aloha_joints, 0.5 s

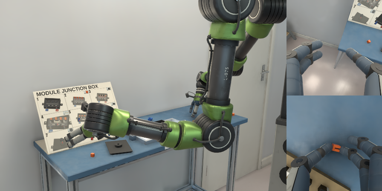R joints 43 40 36 19 -98 10, 559 -579 885, 34 -7 -94, 48 -84 24, 20, tips 0 -12 145, 12 33 147, -12 17 148. L joints 47 -4 111 66 -101 38, 501 403 1054, 82 -2 -58, -3 -100 0, 45, tips 0 32 146, 12 -31 147, -12 -31 147. Torso joints 755. Base. Camera -227 1016 1434, 58 -78 -24, -80 -59 0
[0.827, -0.067, 1.929, 1.151, -1.771, 0.657, 0.36, 0.000, 0.032, 0.146, 0.012, -0.031, 0.147, -0.012, -0.031, 0.147, 0.746, 0.690, 0.636, 0.338, -1.709, 0.167, 0.16, 0.000, -0.012, 0.145, 0.012, 0.033, 0.147, -0.012, 0.017, 0.148, 0.755, 0.000, 0.000, 0.000]

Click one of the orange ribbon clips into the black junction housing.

[0.827, -0.067, 1.928, 1.151, -1.770, 0.657, 0.36, 0.000, 0.032, 0.145, 0.012, -0.032, 0.147, -0.012, -0.032, 0.147, 0.747, 0.656, 0.749, 0.343, -1.784, 0.193, 0.10, 0.000, -0.011, 0.145, 0.012, 0.020, 0.147, -0.012, 0.017, 0.148, 0.756, 0.000, 0.000, 0.000]
